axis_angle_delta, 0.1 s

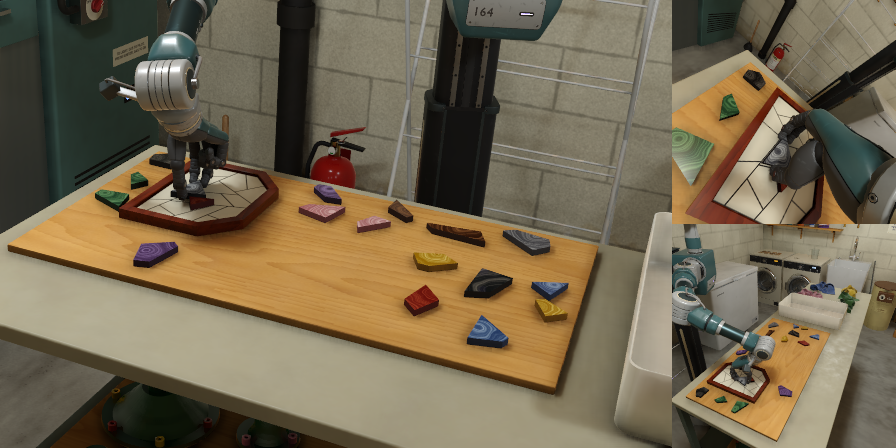R 380 -506 45, 0 1 -100, -94 35 1, 42, tips 14 18 124, 24 75 125, 6 76 125, -10 42 60, -21 41 54. Base. Camera 1779 -362 656, -90 6 -43, 3 100 7

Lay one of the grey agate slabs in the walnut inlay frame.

position: 0.2 0.0 -0.4; rotation: 0.35 -0.84 0.42 0.1; gripper: 2.7; thumb: 0.0 0.4 -0.1; index: -0.1 0.0 0.0; middle: 0.1 -0.4 -0.1; ring: 0.0 0.0 0.0; little: 0.0 0.0 0.0
